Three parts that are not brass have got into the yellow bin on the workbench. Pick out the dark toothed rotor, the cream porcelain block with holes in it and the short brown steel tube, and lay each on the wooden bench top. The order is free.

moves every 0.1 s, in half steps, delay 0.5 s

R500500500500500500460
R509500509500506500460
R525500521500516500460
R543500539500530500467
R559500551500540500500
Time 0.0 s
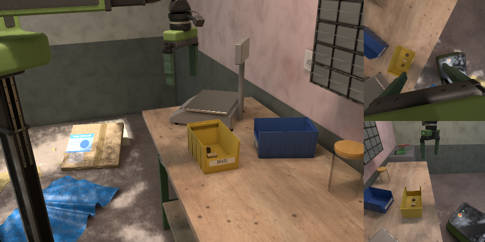C524 R498577507500600500441500419110e473510503

R566500560500546500500
R571500563500550500500
R573500565500550500500
R573500565502552498500
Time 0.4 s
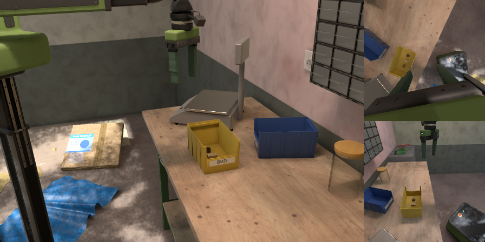C524 R500577509500600500437500422068e474510504

R571500563502548498500
R564500558502544498500
R550500546500536500500
R534500532500524500500
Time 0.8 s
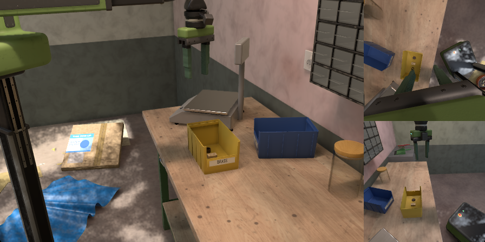C524 R510577518499600499419499441057e485510512

R520500518500514500500
R511500509500508500500
hold
R504500501
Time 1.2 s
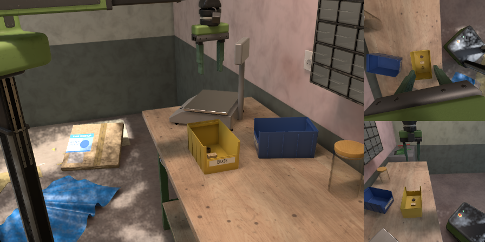C524 R522577528500600500406500465057e497510521

hold
hold
R500500500
hold
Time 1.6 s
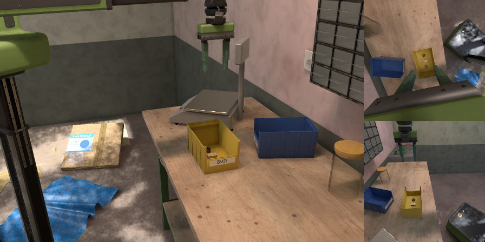C524 R525577532500600500404499473057e502510525

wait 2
R500504500
R500512500e498512498
R500522500e498522498
R500532500e498532498
R500542500e498542498
R500550500e498550498
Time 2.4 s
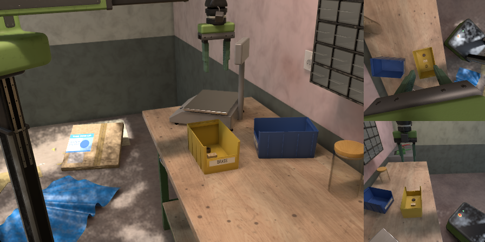C524 R526577532500600500403499474057e502510525

R500560500e498554498
R500568500e498558498
R500570500e498558498
R500572500e498560498
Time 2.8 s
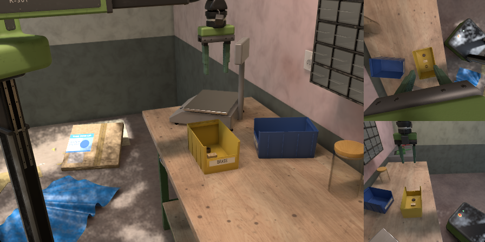C524 R526580532500600500403499474057e502513525

R500572500e498560498
R502574500e498560498
R502572500e498560498
R500572500e498560498
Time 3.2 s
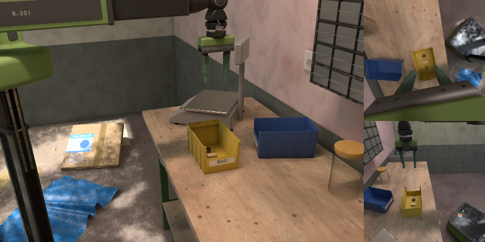C524 R526590532500600500403499474057e502524525

R500572500e498560498
R500572500e498560498
R500572500e498560498
R500574500e498560498
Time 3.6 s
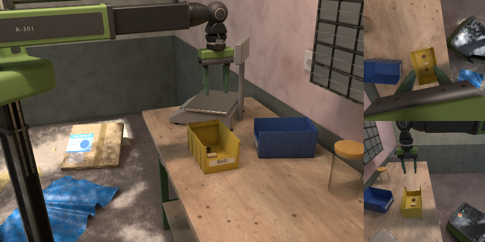C524 R526599532500600500403500474057e502532525

R500574498e498560498
R500574500e498560498
R500574500e498560498
R500574500e498560498
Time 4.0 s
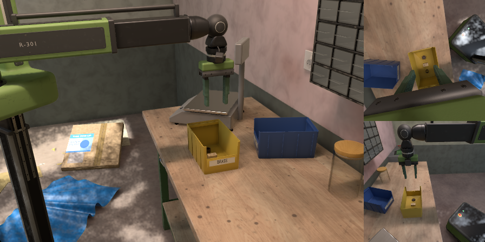C524 R526609532500600500403499474057e502542525

R500574500e498560498
R500572500e498560498
R500572500e498560498
R500572500e498560498
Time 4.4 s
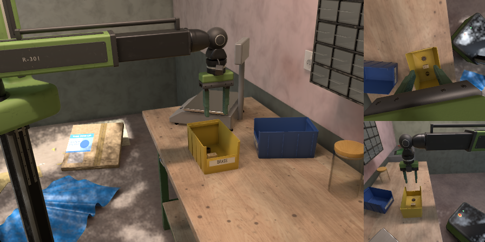C524 R526619532500600500403500474057e502552525

R500574500e498560498
R500572500e498560498
R500572500e498560498
R500574500e498560498
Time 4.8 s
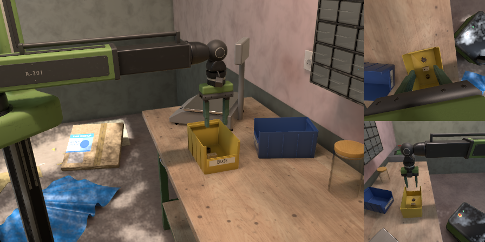C524 R526629532500600500403500474057e502562525

R500572500e498560498
R500572500e498560498
R500568500e498560498
R500562500e498560498
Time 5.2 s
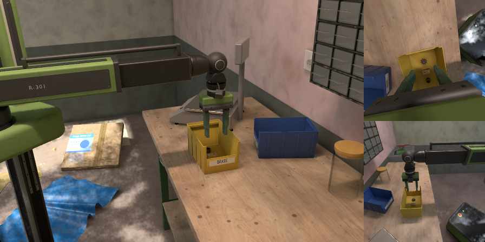C524 R526639532500600500403500474057e502572525

R500552500e498554498
R500540500e498540498
R500526498e498526498
hold
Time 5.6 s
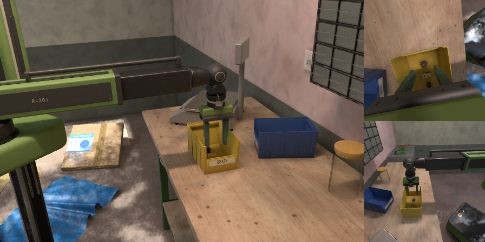C524 R526649532500600500403500474057e502582525

hold
hold
R502500500
hold
